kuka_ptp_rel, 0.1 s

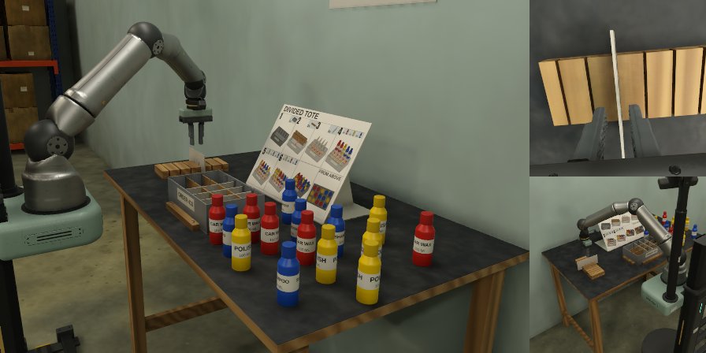R joints -12 45 31 79 -24 63 -41, 564 311 114, 0 0 -100, -100 5 0, 22. Torso joints 521. Base. Camera -96 -1261 482, 50 82 -28, 86 -52 1

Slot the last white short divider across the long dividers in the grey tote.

PTP_REL {A1 -0.03, A2 0.12, A3 -0.02, A4 -0.13, A5 -0.02, A6 0.02, A7 -0.02}
